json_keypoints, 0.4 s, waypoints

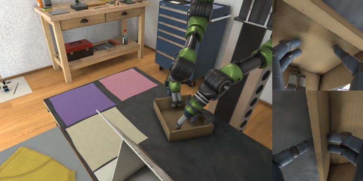R 424 -5 17, 2 7 -100, 32 95 7, 28, tips 0 -21 128, 12 24 131, -12 24 131. L 469 135 21, 1 -25 -97, 99 15 -3, 64, tips 0 41 145, 12 -41 146, -12 -40 146. Base. Camera 962 540 617, -43 -70 -58, -86 51 1
{"right": {"points": [421.5, -12.9, 136.4, 416.4, -27.8, 15.0, 431.8, 17.9, 18.4], "thumb": [0.0, -21.2, 128.1], "index": [11.5, 24.1, 130.6], "middle": [-11.5, 24.3, 130.5]}, "left": {"points": [467.0, 165.2, 137.4, 510.3, 141.0, 20.2, 426.8, 128.4, 22.4], "thumb": [0.0, 41.3, 145.3], "index": [11.5, -40.7, 146.0], "middle": [-11.5, -39.6, 146.3]}, "base": [0.0, 0.0, 0.000]}

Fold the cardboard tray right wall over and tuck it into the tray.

{"right": {"points": [420.6, -18.9, 138.3, 419.0, -23.4, 17.5, 428.5, 4.5, 19.9], "thumb": [0.0, -17.4, 127.0], "index": [11.5, 18.4, 129.1], "middle": [-11.5, 17.0, 128.9]}, "left": {"points": [459.2, 165.4, 125.1, 506.0, 141.2, 9.0, 421.1, 128.5, 9.2], "thumb": [0.0, 41.5, 145.3], "index": [11.5, -41.8, 149.0]}}
